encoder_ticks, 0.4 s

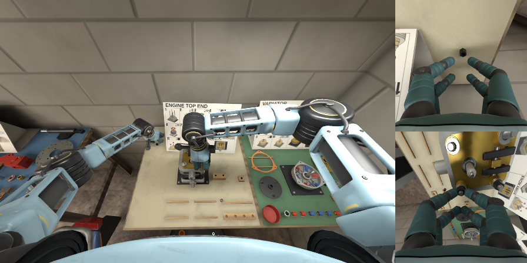R joints 85 17 -100 106 -96 90 -81, 366 -26 1020, -3 -17 -99, 99 -15 0, 8, tips 19 -12 131, 19 13 131, -19 6 129, -19 -7 128. L joints 50 33 -71 60 -127 52 118, 605 256 845, 34 -2 -94, 6 100 0, 22, tips 19 19 131, 19 -19 131, -19 -19 131, -19 19 131. Torso joints 833. Base. Head 0 52. Camera 130 1 1526, 62 0 -79, 0 -100 0
3017,2238,909,3249,952,3070,1121,8,19,-12,131,19,13,131,-19,6,129,-19,-7,128,2618,2419,1235,2726,606,2636,3387,22,19,19,131,19,-19,131,-19,-19,131,-19,19,131,833,0,0,2048,2047,2635

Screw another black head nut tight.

2965,2274,965,3236,1005,3046,1799,0,19,0,126,19,-7,122,-19,-6,122,-19,5,122,2618,2418,1235,2725,606,2636,3387,22,19,19,131,19,-19,131,-19,-19,131,-19,19,131,833,0,0,2048,2047,2635
